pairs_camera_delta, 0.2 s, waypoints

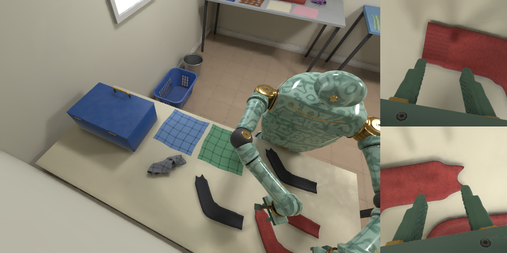R 354 403 813, -2 56 83, -20 -81 55, 45. L 505 559 711, -8 67 74, -91 -36 22, 45. Base. Camera 960, 1 -56 -83

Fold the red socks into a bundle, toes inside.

R: position x=+0 y=+15 z=+7 rotation rx=+0.0 ry=+2.0 rz=+2.9 | L: position x=-13 y=+25 z=+6 rotation rx=-0.6 ry=-0.4 rz=+0.2 | base forward=+0 left=+0 turn_left=+0.0
